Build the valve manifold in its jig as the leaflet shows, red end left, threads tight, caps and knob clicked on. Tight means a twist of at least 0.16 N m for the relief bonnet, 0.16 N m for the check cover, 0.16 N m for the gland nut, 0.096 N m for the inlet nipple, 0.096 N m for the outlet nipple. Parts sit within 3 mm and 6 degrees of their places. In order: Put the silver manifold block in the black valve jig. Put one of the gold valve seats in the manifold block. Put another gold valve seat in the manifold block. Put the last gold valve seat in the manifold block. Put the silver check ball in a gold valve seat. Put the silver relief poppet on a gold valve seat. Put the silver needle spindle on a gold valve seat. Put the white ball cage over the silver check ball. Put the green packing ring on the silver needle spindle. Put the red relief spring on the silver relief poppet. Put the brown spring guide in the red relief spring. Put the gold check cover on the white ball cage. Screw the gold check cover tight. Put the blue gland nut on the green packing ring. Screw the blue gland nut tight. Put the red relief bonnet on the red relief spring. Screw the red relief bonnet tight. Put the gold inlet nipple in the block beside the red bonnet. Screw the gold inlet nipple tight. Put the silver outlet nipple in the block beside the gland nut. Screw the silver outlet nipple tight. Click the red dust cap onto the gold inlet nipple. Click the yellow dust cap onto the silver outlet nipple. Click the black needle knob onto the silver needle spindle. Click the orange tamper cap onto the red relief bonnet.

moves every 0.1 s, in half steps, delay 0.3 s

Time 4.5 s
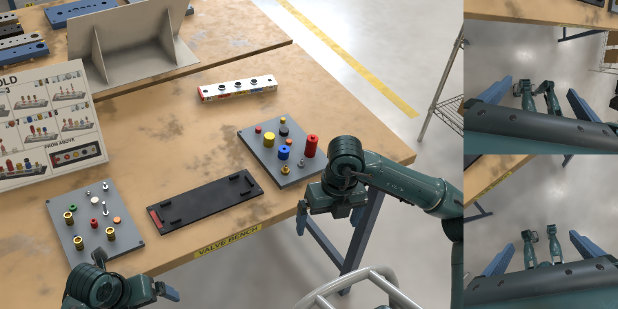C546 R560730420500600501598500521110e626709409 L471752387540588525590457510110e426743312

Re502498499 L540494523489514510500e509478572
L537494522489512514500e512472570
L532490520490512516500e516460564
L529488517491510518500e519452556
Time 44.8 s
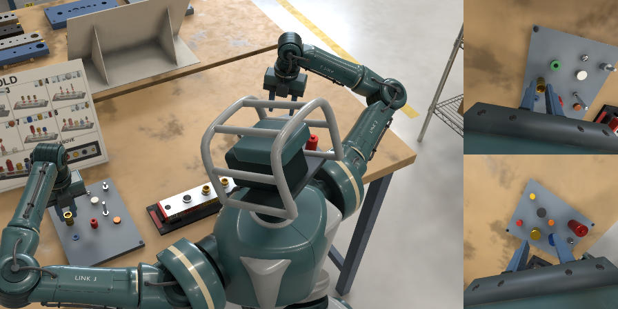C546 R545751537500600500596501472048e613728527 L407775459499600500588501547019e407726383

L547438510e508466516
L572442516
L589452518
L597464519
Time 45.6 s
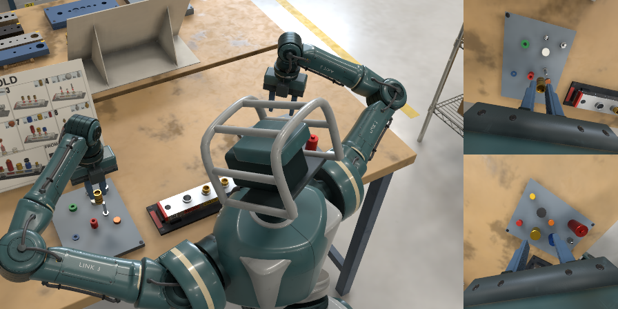C546 R545751537500600500596501472048e613728527 L432757464498600500588502547019e410715393

L603500523
L603504523
L600510522e534472564
L595518520e538474564
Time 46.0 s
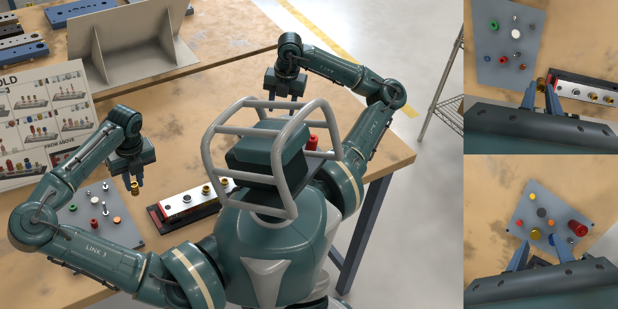C546 R545751537500600500596501472048e613728527 L455755469498600500588501547019e415708406

L582524517
L565528515
L543530510
L523528506
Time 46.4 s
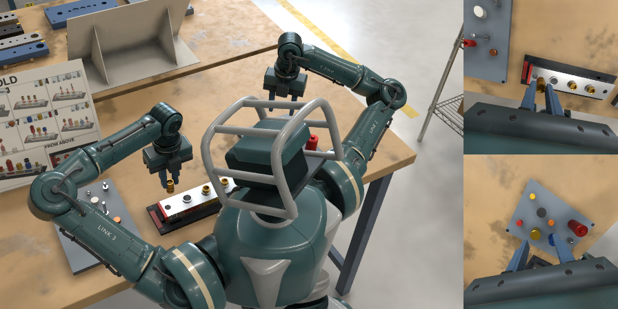C546 R546751537500600501596501472048e613728527 L475759473498600500588501547019e422703419

L508518503
L501508502
hold
hold
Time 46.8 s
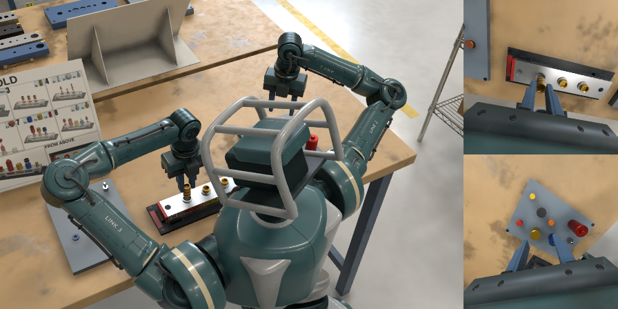C546 R545751537500600500596501472048e613728527 L481765475499600500588501547019e425704425

hold
L500500500
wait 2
L500504500
L500510500
L500522500
L500530500
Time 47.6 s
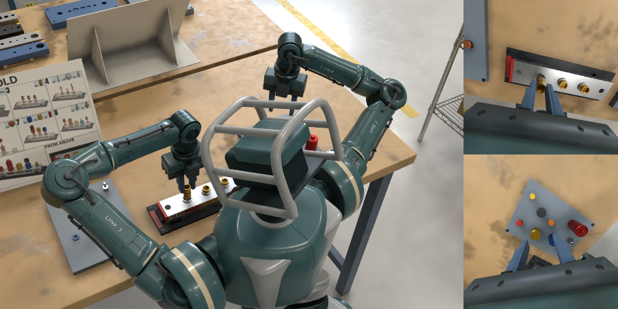C546 R546751537500600500596501472048e613728527 L481765475499600500588501547019e425704425

L500532500
L500528500
L500518500
L500508500
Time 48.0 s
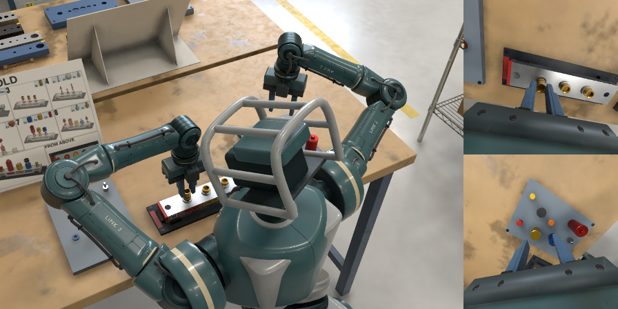C546 R545751537500600500596501472048e613728527 L481771475499600500589501547019e424706426

L500502500
hold
hold
L500500500500500500515
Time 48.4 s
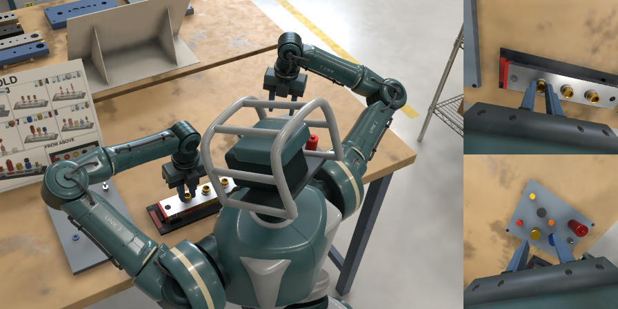C546 R545751537500600500596501472048e613728527 L481774475499600500589501547019e424708427

hold
hold
hold
hold
hold
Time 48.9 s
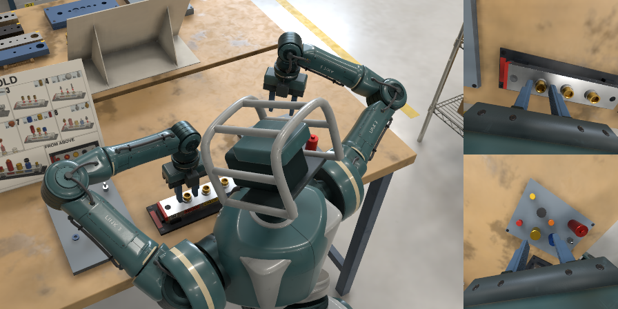C546 R545751537500600500596501472048e613728527 L481774475499600500589501547034e424708427

L500494500
L497486499
L485470501e498486483
L466458503500500500494e493486472
L437460509e480498461
L411470510e471512454
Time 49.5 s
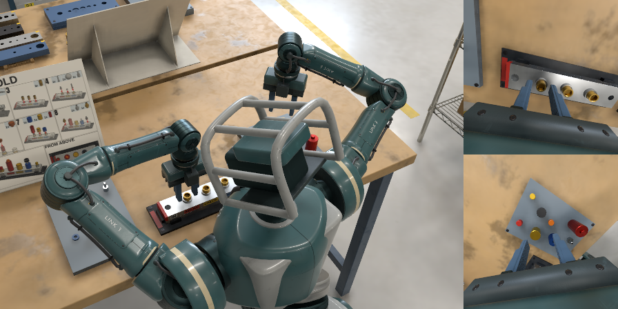C546 R546751537500600500596501472048e613728527 L480770475499600500589501547034e423706425

L396482511e468520453
L394492512e472520458
L394498512
L394502512
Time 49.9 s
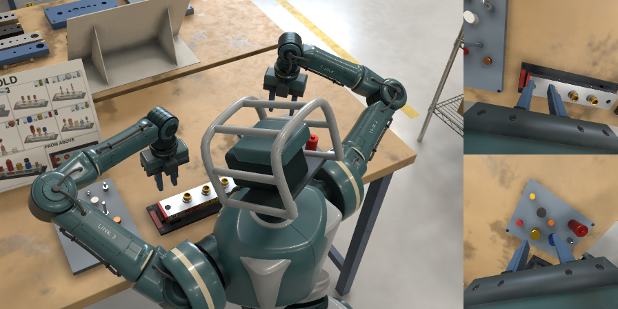C546 R545751537499600500596501472048e613728527 L463763477499600500588501547028e418708416

L394510512
L394514512
L399520512
L405528511e491518491
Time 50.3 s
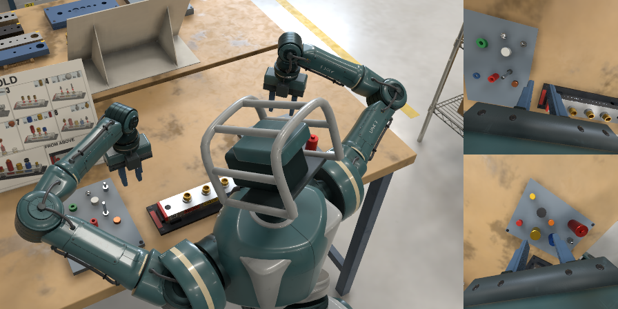C546 R545751537499600500596501472048e613728527 L440764480499600500589501547028e413713409

L419536509
L436538507
L462538505
L481532503
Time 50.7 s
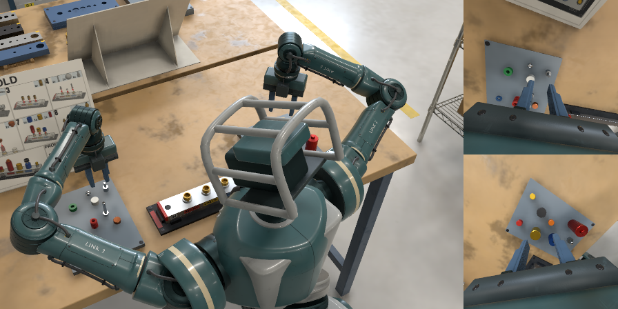C546 R545751537499600500596501472048e613728527 L420769482499600500589501547028e411718407

L494520501
L498508501
L500504500
hold
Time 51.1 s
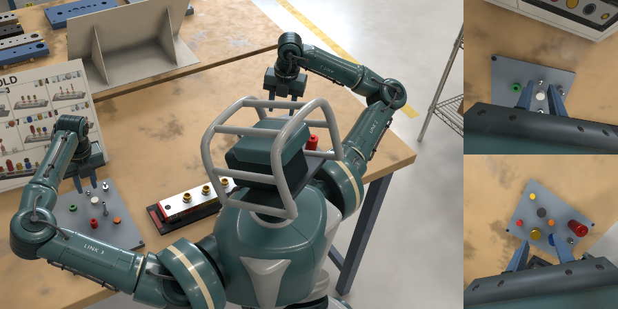C546 R545751537500600500596501472048e613728527 L414776483499600500589501546028e410722407

hold
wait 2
L503504501
L503508501
L503516501
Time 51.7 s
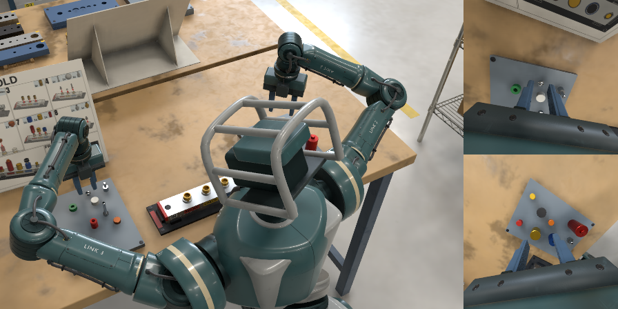C546 R545751537500600500596501472048e613728527 L414777483499600500589501547028e409722407

L500522500
L500518500
L500510500
hold
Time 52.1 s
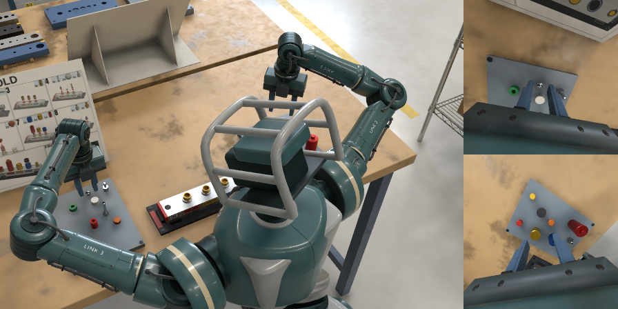C546 R545751537500600500596501472048e613728527 L414780483499600500588501547028e409723407

hold
L500500500500500500472
hold
hold
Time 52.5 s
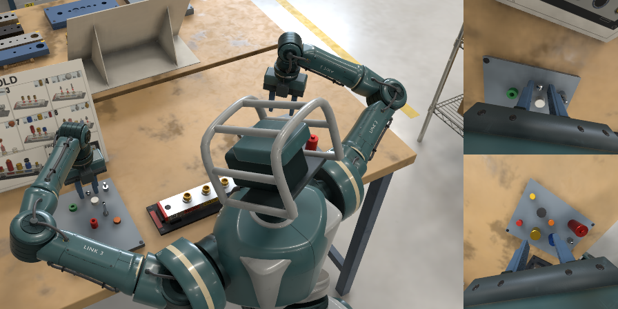C546 R545751537500600500596501472048e613728527 L414781483499600500588501547028e409724407

hold
hold
hold
hold
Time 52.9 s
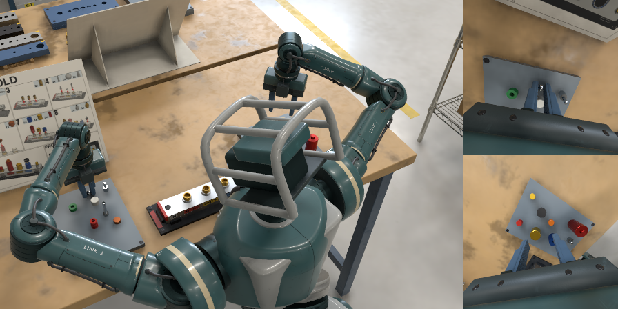C546 R545751537500600500596501472048e613728527 L414781483499600500588501547012e409724407

hold
L500494500
L502484499
L511464499
L525444501e510470502
L549434500e512464507
L575436499e516460510
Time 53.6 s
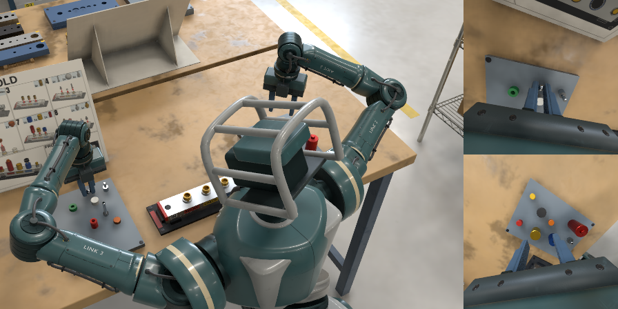C546 R545751537500600500596501472048e613728527 L415777483499600500588501547012e409723407

L593448499
L602460499
L605470500
L606478499
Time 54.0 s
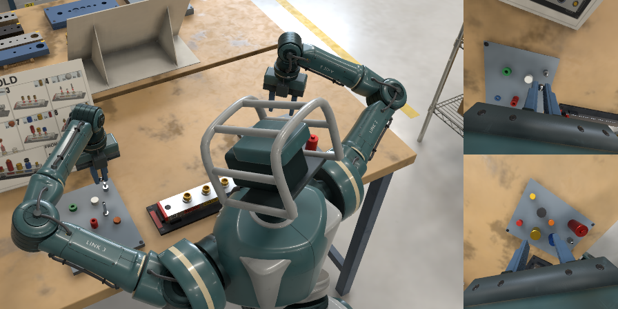C546 R546751537500600500596501472048e613728527 L430764483498600500588501547012e413714409

L608486498
L611492499e531470540
L611498499e536470545
L609502500e539476548
